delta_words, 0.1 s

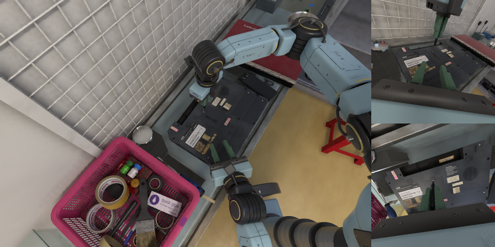R 37 612 377, -1 100 0, 62 0 79, 9. L 79 629 212, -24 34 91, 97 0 25, 34. Camera 734, -4 90 43, 100 5 0

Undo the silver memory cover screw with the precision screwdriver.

R down 3 ccw 30 close 9 L right 0
